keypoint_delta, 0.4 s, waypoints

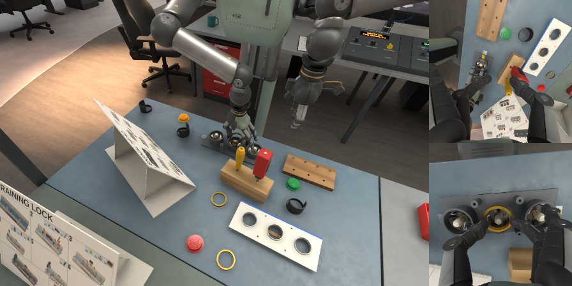R 114 684 682, 5 99 9, 90 -1 -44, 38, tips 0 -31 144, 23 78 145, 0 25 145, -23 78 145. L 254 443 518, -1 100 1, -19 1 -98, 32, tips 0 26 145, 23 -103 129, 0 -24 147, -23 -101 131. Base. Camera 759, 2 73 68, 100 -2 0

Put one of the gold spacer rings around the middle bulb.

R499511495510499488483500501t500533486i500500500m500454473r500500500 L500500500499500496501500504t500501501i500500500m500500500r500498498 B500500500
